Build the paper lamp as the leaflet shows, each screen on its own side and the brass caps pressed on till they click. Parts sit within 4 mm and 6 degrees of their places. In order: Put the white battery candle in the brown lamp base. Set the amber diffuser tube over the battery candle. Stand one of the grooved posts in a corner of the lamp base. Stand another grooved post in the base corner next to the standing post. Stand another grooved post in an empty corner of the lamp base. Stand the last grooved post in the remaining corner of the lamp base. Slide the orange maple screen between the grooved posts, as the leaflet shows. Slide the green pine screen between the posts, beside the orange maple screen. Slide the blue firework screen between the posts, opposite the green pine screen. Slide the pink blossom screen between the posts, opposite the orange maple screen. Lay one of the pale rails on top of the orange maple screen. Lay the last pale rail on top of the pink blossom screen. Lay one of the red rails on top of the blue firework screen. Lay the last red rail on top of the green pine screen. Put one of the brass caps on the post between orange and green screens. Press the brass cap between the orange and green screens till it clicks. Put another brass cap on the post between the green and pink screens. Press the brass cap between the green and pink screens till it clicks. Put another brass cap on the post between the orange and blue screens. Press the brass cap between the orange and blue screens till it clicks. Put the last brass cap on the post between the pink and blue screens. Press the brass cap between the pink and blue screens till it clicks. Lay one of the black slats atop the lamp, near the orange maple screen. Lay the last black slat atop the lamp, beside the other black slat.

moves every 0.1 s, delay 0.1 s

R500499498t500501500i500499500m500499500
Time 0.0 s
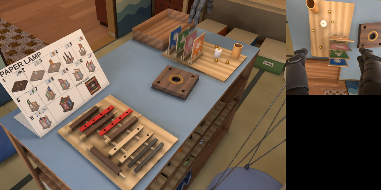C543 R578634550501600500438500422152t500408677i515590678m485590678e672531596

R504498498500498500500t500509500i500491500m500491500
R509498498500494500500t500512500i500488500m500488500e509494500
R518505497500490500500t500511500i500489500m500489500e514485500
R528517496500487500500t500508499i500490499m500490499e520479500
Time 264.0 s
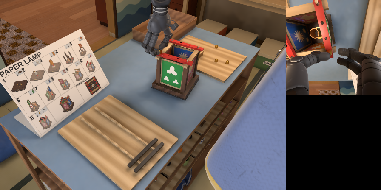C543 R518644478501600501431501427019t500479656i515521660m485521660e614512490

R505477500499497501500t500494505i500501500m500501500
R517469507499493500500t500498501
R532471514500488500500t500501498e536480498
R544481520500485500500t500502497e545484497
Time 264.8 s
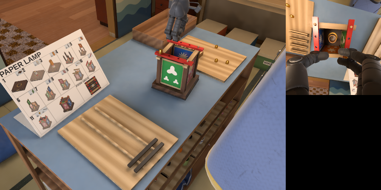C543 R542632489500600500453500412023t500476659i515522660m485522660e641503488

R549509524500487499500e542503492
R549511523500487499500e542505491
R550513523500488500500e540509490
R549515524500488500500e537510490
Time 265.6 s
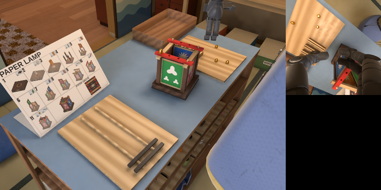C543 R584644511500600499489499401023t500476659i515522660m485522660e675510480

R544526521501488500500e527523489
R543529520500488500500e521523491
R541533519500489500500
R537537517501489500500
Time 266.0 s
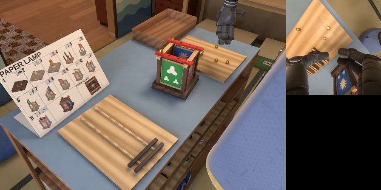C543 R605658521500600498510498400023t500476659i515522660m485522660e688521475

R533540515501490500500
R526543512501491500500
R519542509501492500500
R511535505502494500500
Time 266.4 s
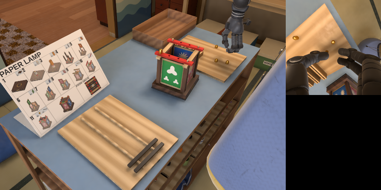C543 R617674527501600498522498403023t500476659i515522660m485522660e689526474

R504524501502497500500e496518501
R501511499501499500500
hold
R499498498
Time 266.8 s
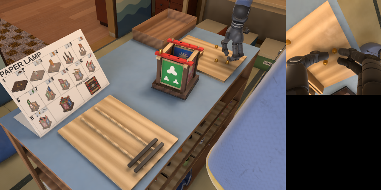C543 R621686529501600499528498404023t500476659i515522660m485522660e687532475

hold
hold
hold
R499506497501500500500
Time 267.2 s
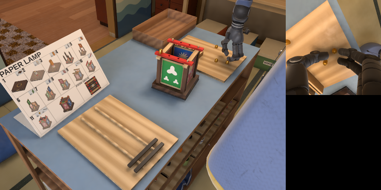C543 R621686529501600499528499404023t500476659i515522660m485522660e687532475

R498514496501500501500
R499517496501500501500
R499514498
R499512498
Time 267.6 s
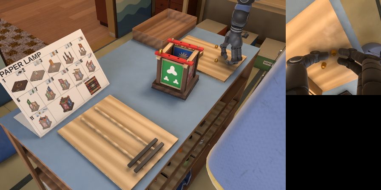C543 R620692528500600500528500404023t500476659i515522660m485522660e686535475

R500510498
R500505499
hold
R500501498t500504500i500496500m500495500
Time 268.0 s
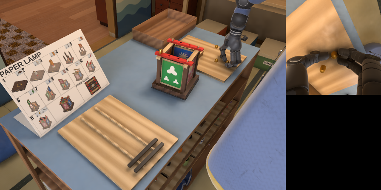C543 R620695528500600500528500404023t500477658i515522660m485522660e685537476

hold
Rt500504500i500496500
Rt500503501i500496501m500496501
Ri500496501m500496501
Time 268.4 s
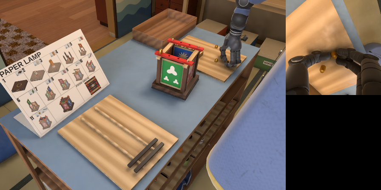C543 R620695528500600500528500404015t500480658i515518659m485518659e685537476

Rt500503501i500496501m500496501
Rt500504500i500495500m500495500
Rt500504500i500495500m500495500
Rt500499500i500501500m500495500
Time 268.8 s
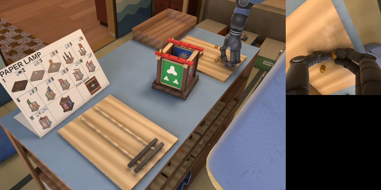C543 R620695528500600500528500404008t500483659i515514660m485513660e685537476

Ri500501500m500495500
Rt500501500i500499500m500500499
Rt500503499i500497500m500500499
R500501499t500505498i500496499m500500499
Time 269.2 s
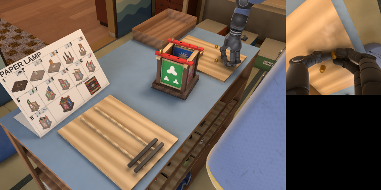C543 R620695528500600500528500404006t500483658i515514660m485510659e685537476

Rt500505498m500498499
Ri500496499
R500499498
R500498498
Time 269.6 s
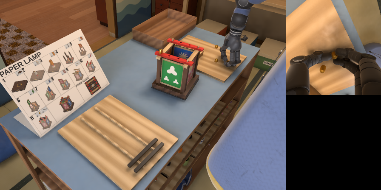C543 R620695528500600500528500404005t500485658i515514659m485510659e684537476

hold
R500497498
R500493498
R500489499
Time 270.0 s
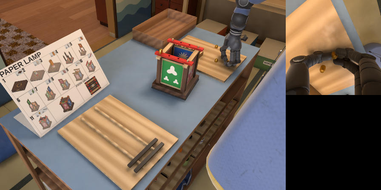C543 R620695528500600500528500404005t500485658i515514660m485510659e685537476

R500484499i500495498m500497499
R500483499
R499483499
R500487498
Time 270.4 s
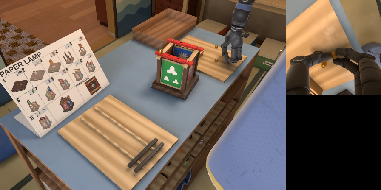C543 R620689528500600500528500404004t500485658i515514660m485509659e687535475

hold
hold
hold
hold
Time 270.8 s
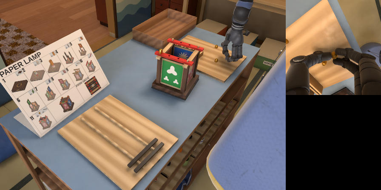C543 R620687528500600500528500404004t500485658i515514660m485509659e688534474

R495489495500502500500
R490479491500504500500e502493499
R483470484500505500500e500489501
R477466478500506500500
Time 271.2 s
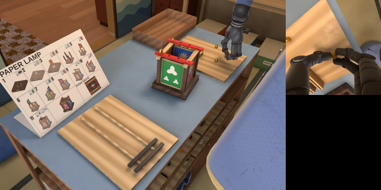C543 R617682526500600500524500403004t500485658i515513660m485509659e690532474

R472463474500507499500
R471463473500507499500
R469464471499507500500
R469464471499507500500
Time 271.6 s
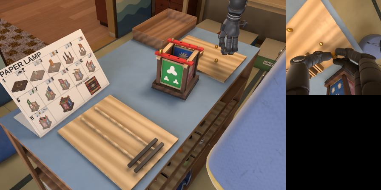C543 R606667515500600501515501401004t500485658i515513660m485509659e691527473

R468466471499507500500e490490506
R468467470499507500500e486487506
R467466469499507499500e485490508
R466467469499507499500e482492509
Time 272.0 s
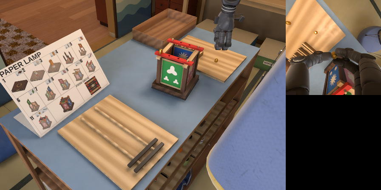C543 R592653503500600501504501400004t500485658i515513660m485509659e688522475

R466469469499507500500i500494497e479491509
R465469468499507500500
R465472467499507500500
R464473467499507500500
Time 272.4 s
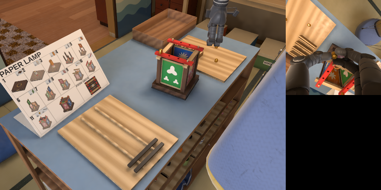C543 R578640491500600501493501400004t500485658i515513660m485509659e680518479

R463477466499508500500e467483511
R462480465500508500500e461475511
R461486464500509500500e457482511
R462494464499509500500e459495511
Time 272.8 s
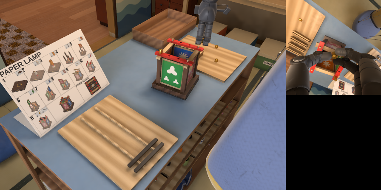C543 R562631477500600501482501402004t500485658i515513660m485509659e665511484

R469511470499508500500e464508510
R477525478499507500500e472515508
R488528487499505500500
R495521494
